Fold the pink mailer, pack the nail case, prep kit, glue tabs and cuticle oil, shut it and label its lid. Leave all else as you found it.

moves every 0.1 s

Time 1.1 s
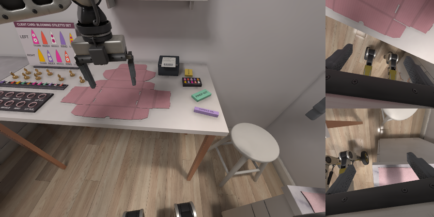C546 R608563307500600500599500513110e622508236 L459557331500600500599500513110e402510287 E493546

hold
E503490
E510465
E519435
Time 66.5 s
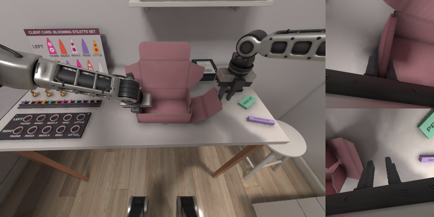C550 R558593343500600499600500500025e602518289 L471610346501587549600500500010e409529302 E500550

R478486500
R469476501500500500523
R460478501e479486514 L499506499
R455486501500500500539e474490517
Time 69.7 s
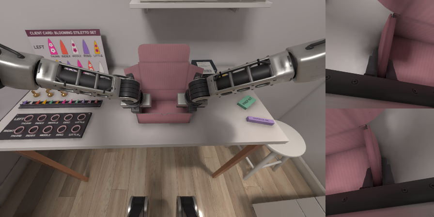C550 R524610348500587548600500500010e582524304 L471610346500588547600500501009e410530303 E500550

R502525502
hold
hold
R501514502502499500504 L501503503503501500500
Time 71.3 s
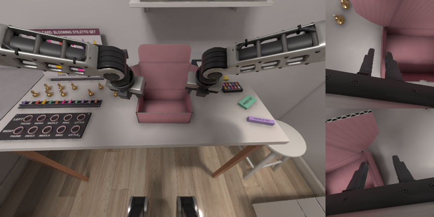C550 R534589349508589545597504476053e589512297 L467586341503590544597507478024e402515297 E500550

R553500506494534504514 L476477470491532511500
R554506506494534504500e516504490 L473481469490532511500
R553508506495534504514e515504490 L472482469490531511500
R552509507495534504500e512506492 L472483468490531511500
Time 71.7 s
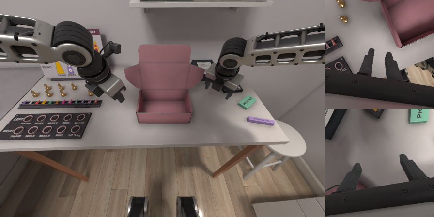C550 R557592351521593530573505432082e597514293 L456577327505596529575515435024e390509285 E500550

R551512507495534504508e509510495 L471484468490532511500
R550512508495533504500e506512498 L471488469490532511500
R549514508495532504500e504512499 L473492472491529511500
R546517509495532504500e499514503 L483497482494519507500
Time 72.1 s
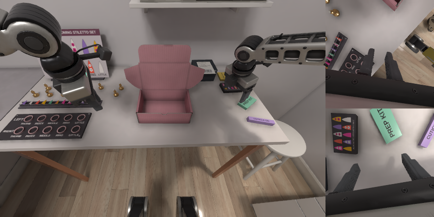C550 R578598355525596511531502405090e600519291 L445572315500599515538514409024e382508275 E500550

R540519508495530504500e495515506 L494500493497507503500
R524514505497519502500
R509505502
L499500500
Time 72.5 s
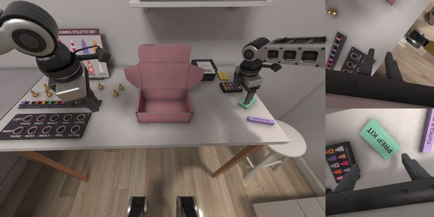C550 R587602356524597501509499400090e598523293 L444572314500599514535513407024e381508274 E500550

R500499501501500500500
B501500500
B510500500
B525500500
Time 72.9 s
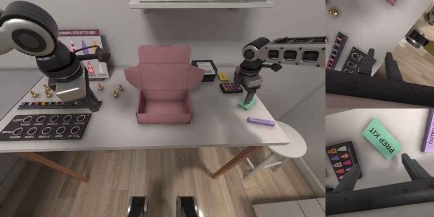C550 R587601357524597502508500400090e598523293 L444572315500599514535513407024e381508275 E500550

B540500500
B548500500
B548500500
B538500500
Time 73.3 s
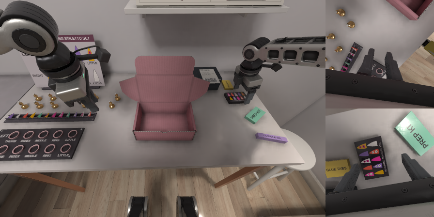C550 R587602357524597502508500400090e598523290 L444572314500599514536513407024e381508271 E500550

B522500500
R500499498
hold
hold
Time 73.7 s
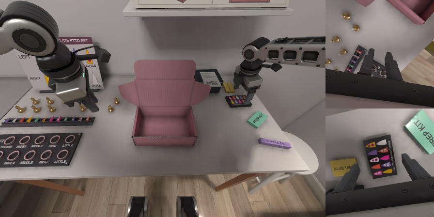C550 R587602357524597502508500400090e598523293 L444572314500599514536513407024e381508274 E500550

hold
hold
hold
R501508500
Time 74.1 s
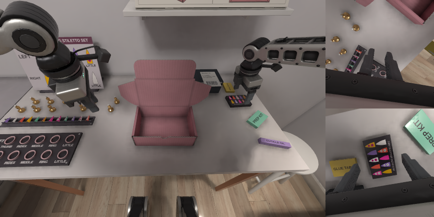C550 R587602357524597502508500400090e598523293 L444572314500599514536513407024e381508274 E500550

R502517500
R501521499
R500519500
R499513500
